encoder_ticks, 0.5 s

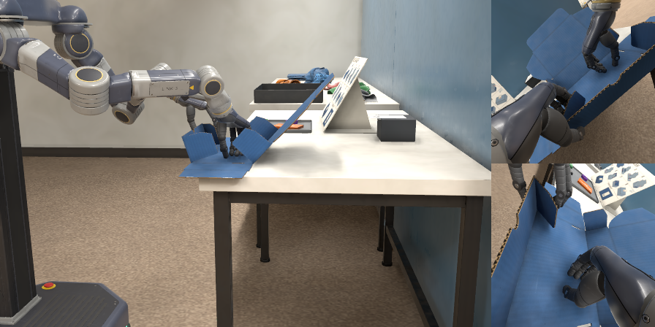R joints 17 69 -70 49 85 -61 -43, 631 -43 797, 0 0 -100, 43 90 0, 20, tips 17 28 124, 21 62 124, 4 64 125, -13 66 121, -28 69 109. L joints 45 40 -76 107 14 -69 35, 536 107 831, 24 -5 -97, -95 19 -25, 44, tips 15 -20 124, 21 -79 125, 4 -78 125, -12 -75 122, -28 -77 109. Torso joints 490. Base. Camera 853 -1531 1090, -12 97 -21, 99 12 -1
2238,2830,1250,2601,3017,1353,1560,20,17,28,124,21,62,124,4,64,125,-13,66,121,-28,69,109,2559,2508,1181,3266,2208,1265,2444,44,15,-20,124,21,-79,125,4,-78,125,-12,-75,122,-28,-77,109,490,0,0,2048

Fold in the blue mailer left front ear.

2236,2816,1249,2590,3017,1366,1545,17,16,32,124,21,64,125,4,65,125,-13,66,121,-28,69,109,2543,2511,1186,3259,2205,1262,2451,5,17,-44,118,20,-61,123,4,-66,123,-12,-71,122,-28,-73,109,489,0,0,2048
